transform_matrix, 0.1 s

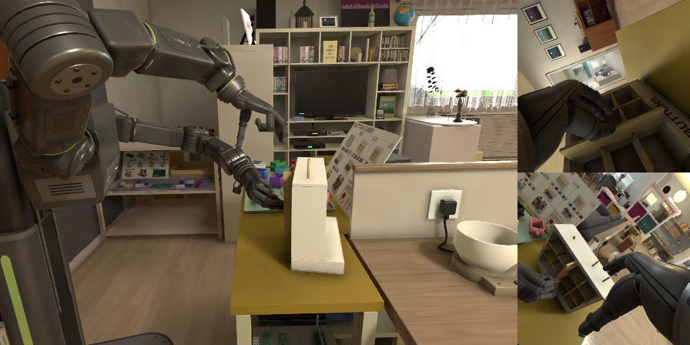R 484 -229 1083, 8 -2 -100, 99 -7 8, 81, tips 13 -11 103, 20 89 104, 5 90 105, -8 34 56, -18 32 50. L 542 -169 905, 77 -48 -41, 52 86 -4, 12, tips 12 -27 104, 20 -51 105, 5 -51 106, -8 -34 55, -18 -33 50. Base. Camera 304 -877 1200, 25 93 -27, 96 -26 -2
right matrix: 0.070 0.994 0.082 0.484 0.997 -0.069 -0.022 -0.229 -0.016 0.083 -0.996 1.083; gripper: 0.081; thumb: 0.013 -0.011 0.103; index: 0.020 0.089 0.104; middle: 0.005 0.090 0.105; ring: -0.008 0.034 0.056; little: -0.018 0.032 0.050
left matrix: -0.373 0.515 0.772 0.542 0.180 0.856 -0.484 -0.169 -0.910 -0.042 -0.412 0.905; gripper: 0.012; thumb: 0.012 -0.027 0.104; index: 0.020 -0.051 0.105; middle: 0.005 -0.051 0.106; ring: -0.008 -0.034 0.055; little: -0.018 -0.033 0.050
base: 0.000 0.000 0.000

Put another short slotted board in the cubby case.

right matrix: 0.070 0.994 0.082 0.485 0.997 -0.069 -0.022 -0.230 -0.017 0.083 -0.996 1.082; thumb: 0.013 -0.010 0.103; ring: -0.009 0.034 0.056; little: -0.017 0.032 0.050
left matrix: -0.382 0.511 0.771 0.556 0.177 0.859 -0.481 -0.179 -0.907 -0.047 -0.418 0.905; thumb: 0.013 -0.027 0.104; little: -0.018 -0.033 0.049
